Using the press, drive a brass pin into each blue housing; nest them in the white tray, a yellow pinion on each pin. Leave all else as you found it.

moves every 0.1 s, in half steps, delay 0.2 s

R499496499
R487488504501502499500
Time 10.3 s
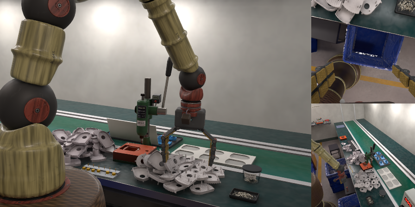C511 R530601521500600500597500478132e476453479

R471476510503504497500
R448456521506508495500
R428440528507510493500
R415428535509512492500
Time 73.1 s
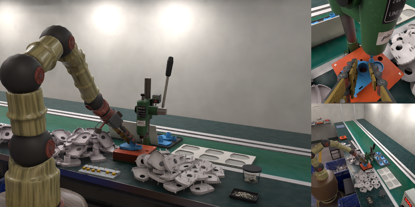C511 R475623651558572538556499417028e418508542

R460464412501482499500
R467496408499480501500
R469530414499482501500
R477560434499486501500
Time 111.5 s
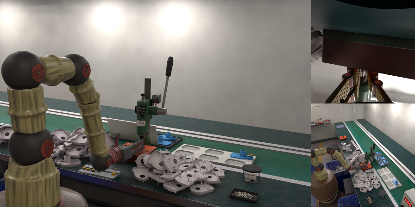C511 R487629648553502585416517552014e432532550

hold
hold
hold
hold
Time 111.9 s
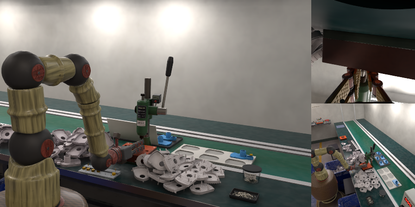C511 R487629648553502585416517552014e432532550

hold
hold
hold
hold
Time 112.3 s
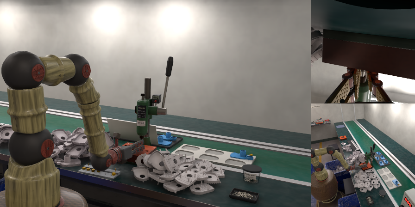C511 R487629648553502585416517552014e432532550

hold
hold
hold
hold
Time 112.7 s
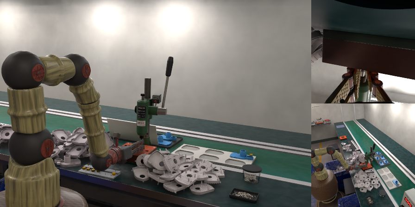C511 R487629648553502585416517552014e432532550

hold
hold
hold
R492492483
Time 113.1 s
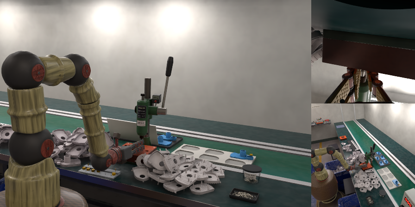C511 R487629648553502585416517552014e432532550

R481482468497498497530
R463460463486494485500
R452436471474490469500
R444416481466486455500
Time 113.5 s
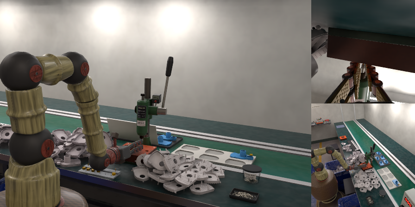C511 R483626644551503586416522549014e430528546

R440410488462482448500
R442408493461480446500
R445412499460478445500
R453420511458476446500
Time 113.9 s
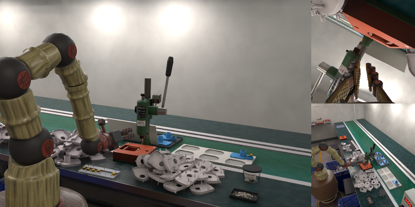C511 R471609641544510589425559530014e422511532

R461428523457476447500
R473440539454476450500
R481452550452474454500
R492464565451472458500
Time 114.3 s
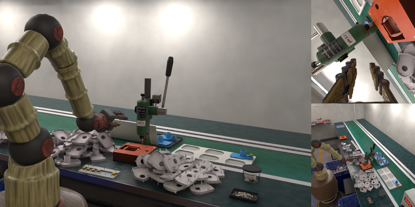C511 R463595645536523590450587497043e416499520

R501474575448472461500
R512484587446472465500
R518490593445472470500
R516496586451472474500
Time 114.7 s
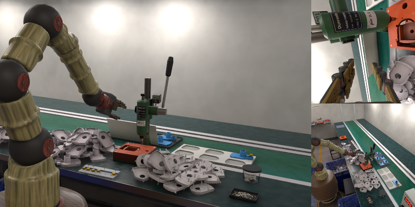C511 R464590664527550582483586453044e417494525

R513496576457474477500
R513500570461474479500
R517502580460472477500
R521514590457468477500
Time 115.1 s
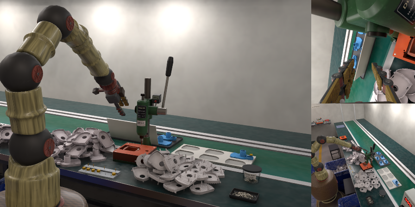C511 R466590678523568569504571429044e422495542

R523524593458468476500
R523530590461470476500
R522536586466474475500
R521540584470476473500
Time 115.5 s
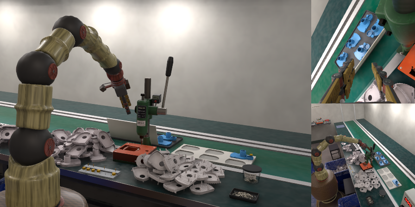C511 R471596700523584549534540415044e428504566

R522552580473480473500
R524558579477482472500
R524564573481486471500
R522564565486490473500
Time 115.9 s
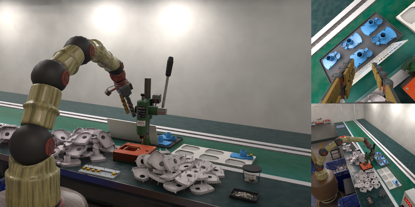C511 R475605715531588536549518415044e430523589

R516554550490494477500
R511536533495496483500
R509518516498496489500
R504502504500498494500
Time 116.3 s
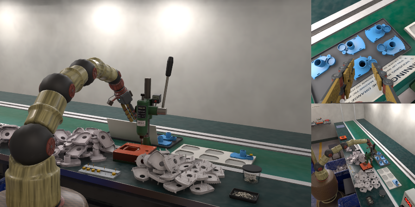C511 R479618727544585529556500417044e429543603

hold
hold
hold
R502514496
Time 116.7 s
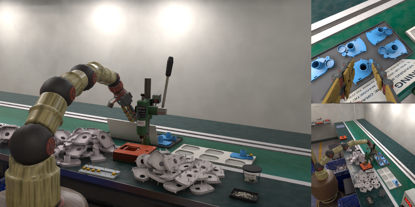C511 R479618728545584530556499417044e429545604

R502530496
R503550497
R506558500
R510556502
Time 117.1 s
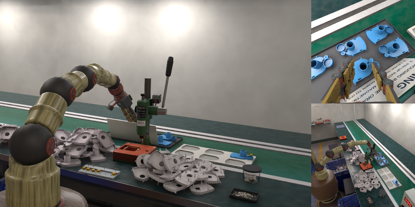C511 R479624728545584530556499417044e429548605

R514544503503500500500
R514528506
R511520503
R507510499
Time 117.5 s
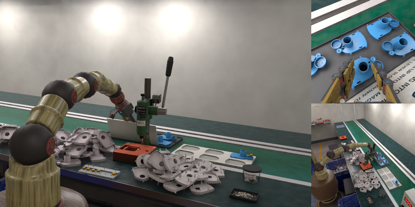C511 R482635730545584530556500417044e430554607

hold
hold
R499494496500498500472
hold
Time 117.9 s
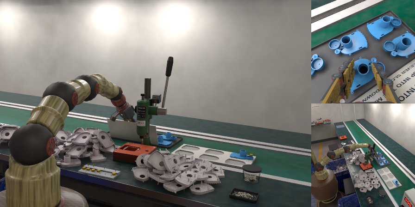C511 R483636730545584531556500417044e431556607

R502496496500500500500
R502496496
hold
hold
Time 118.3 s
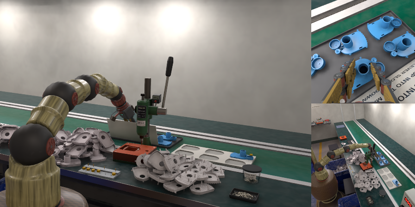C511 R483636730545584530557500418031e431556607

hold
hold
hold
hold
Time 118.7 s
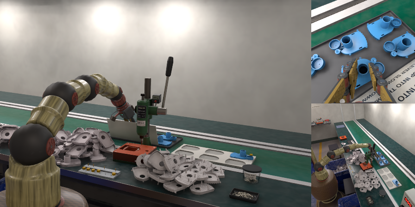C511 R483636730545584530557500418028e431556607

hold
hold
R500494494
hold
R500494494
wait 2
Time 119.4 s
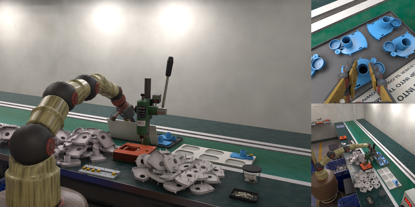C511 R483636730545584530557500418028e431556607

R500472494
R499446493
R495410486504500499500
R493392474507500499500
R489382461511498498500
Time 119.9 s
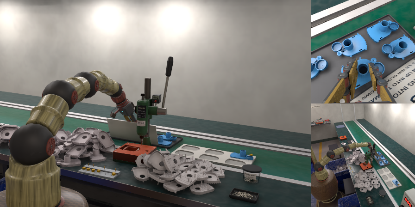C511 R482627729545584531557500418028e430549605

R485384451513498496500
R482390446514498495500
R482390446516498496500
R481396438516498496500
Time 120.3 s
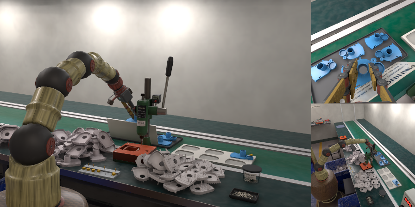C511 R479605720547579540558507419028e427526592

R479402430513498496500
R475412417510496496500
R472424408509496498500
R471442398506496497500
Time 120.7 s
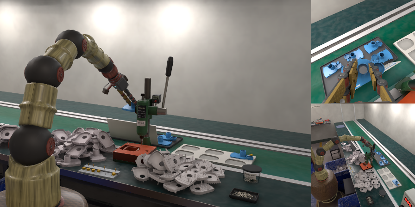C511 R475585707548573549560513421028e423508573

R472456393503496497500
R470470388500496497500
R471480386499496499500
R471488383497496500500
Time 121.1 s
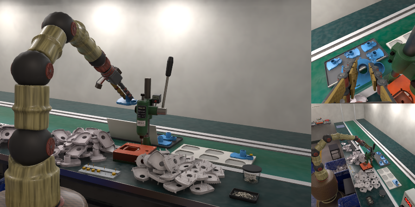C511 R468576686548569554563515424028e418496550

R472492381497496500500
R475504382496496501500
R479522386493496501500
R491552402487496501500
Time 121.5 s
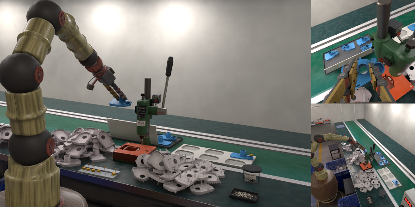C511 R462575662547569555566514426028e414489528

R506580421481496504500
R519602450479498506500
R528612471479498506500
R529614484480498505500
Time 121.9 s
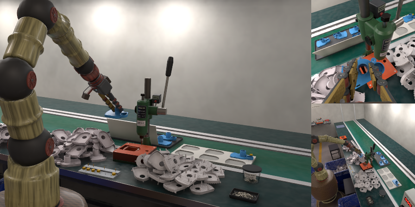C511 R463593646543577547568507427028e414489522

R532610490483498505500
R535596500486498505500
R539578513491500505500
R535552520
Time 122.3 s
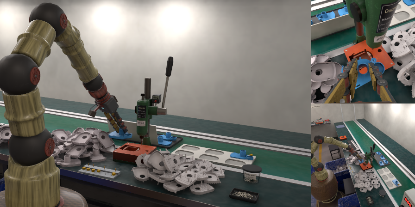C511 R469615645539584538569501428028e419494536

R525532518500500500500
R512510508
hold
hold
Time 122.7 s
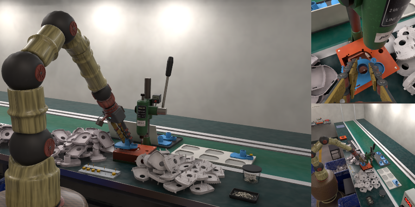C511 R474621649539584537569500427028e422498544

R501496499
hold
R506502503499500501500
R512508510496500504500
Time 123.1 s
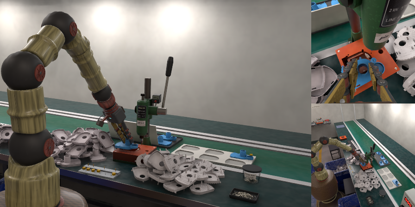C511 R474621649539584538569500427028e422498544

R519514518494500505500
R520514522494500505500
R519510518
R518502513
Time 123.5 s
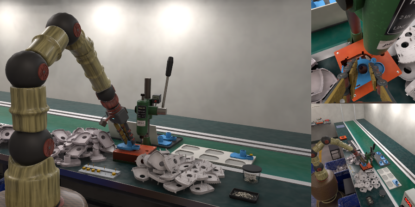C511 R477624652536587534569500427028e426499550

R514500509500500500500
R511502509
R507504505501500499500
R503506500504500496500
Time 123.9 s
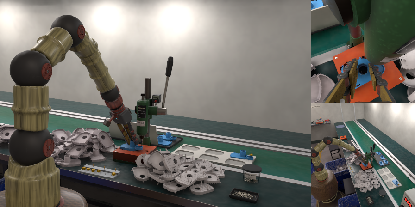C511 R480625655536587533569499427028e427501553

R499502496506500495500
R497504494506500495500
R499504496
R500504497501500499500
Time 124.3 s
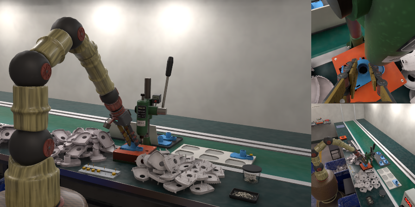C511 R480626655539585536569500427028e427502552

hold
hold
R501500499500502500510
R501500499500502500509
Re505490514
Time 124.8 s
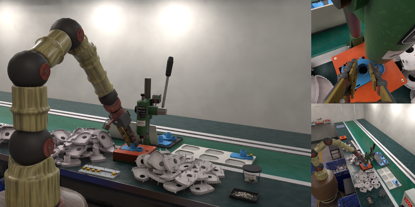C511 R480627655539584537569499427028e426503552

hold
hold
R500498497500500500500
hold
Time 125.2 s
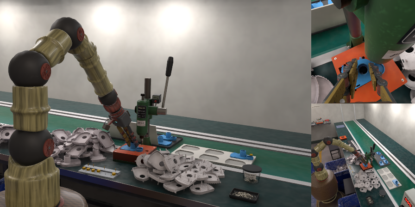C511 R480627655539584536569499427032e427502553

hold
hold
hold
hold
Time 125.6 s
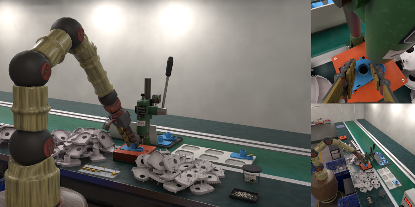C511 R480627655539584536569499427037e426502553

hold
R501498499
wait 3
R492480488
R484460480501500501540
R479434468506502503540
R480420461510504507540
R485406451516506515540
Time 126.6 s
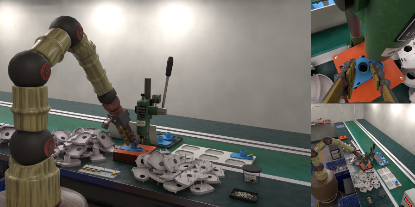C511 R477623653539584537569500427037e424498547

R492400444520510522540
R497394440523510525540
R498392442523510525540
R503390448522512526534
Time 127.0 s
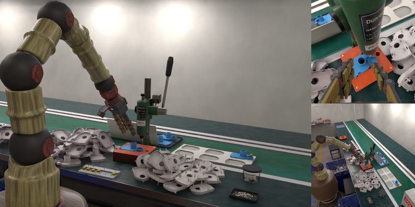C511 R474604643532583545564516425056e420486528

R513386455519514529500
R524384467516514532500
R533384477511514533500
R544386489507514531500
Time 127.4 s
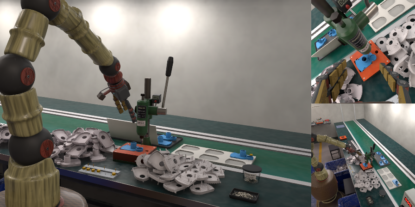C511 R475582633522580556553538424092e415480511

R554390499503516533500
R562394508499516531500
R567398514499518531500
R569400518497518530500
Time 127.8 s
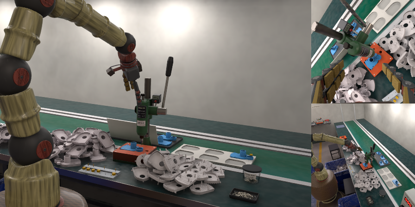C511 R484560631509581558534552422094e417478512

R569400518496518531500
R570400520496516531500
R571406521499516531500
R577416530502518531500
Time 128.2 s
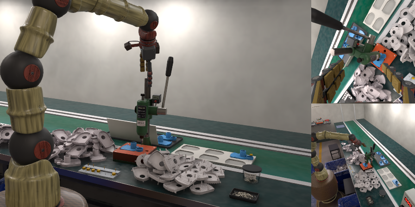C511 R500538635497583555511555417094e429478523

R582430541502518531500
R583454551506514530500
R577478554507512526500
R559494543509508519500
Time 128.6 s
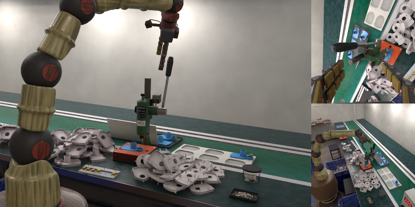C511 R514524642486582556491555417094e448485537

R536496530508506512500
R512498513
hold
hold
